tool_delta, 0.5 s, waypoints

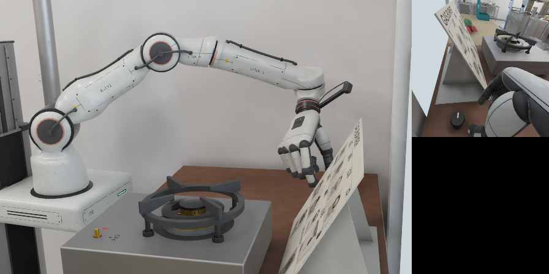R 281 433 1226, 32 91 -27, -68 3 -73, 29, tips 21 31 176, 22 102 178, 9 62 105, -14 57 94, -30 56 85. Base. Camera 514, -1 24 97, 100 4 0

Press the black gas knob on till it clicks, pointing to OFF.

R534489540501501499499t500500500i500500500m500500500r500500500l500500500 B500501499
